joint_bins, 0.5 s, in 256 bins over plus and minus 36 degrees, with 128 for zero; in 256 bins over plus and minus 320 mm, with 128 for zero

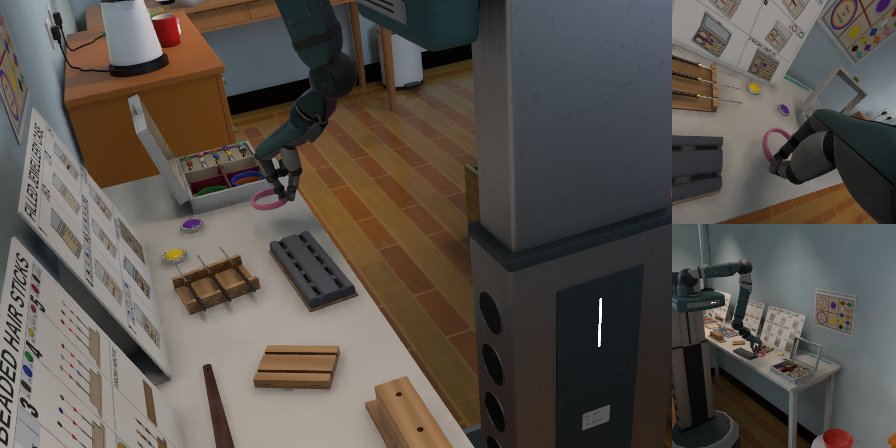R joints -52 73 122 -53 0, 292 319 70, 1 1 -100, 62 78 2, 0, tips 15 37 124, 17 51 125, 7 44 63. Torso joints 881. Base. Camera -853 514 615, 86 -21 -47, -30 -94 -14

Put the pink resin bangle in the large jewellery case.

133 124 122 139 128 0 128 128 128 128 128 128 128 128 128 128 128 128 128
